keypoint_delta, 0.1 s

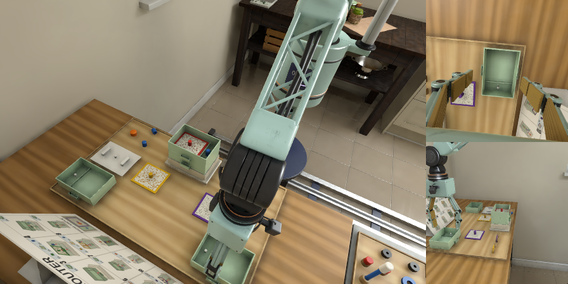R 96 673 251, 0 100 3, -51 2 -86, 124. Base. Camera 784, 6 73 68, 100 -9 0

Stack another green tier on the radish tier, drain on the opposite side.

R499518497495503497506497490 B500500500
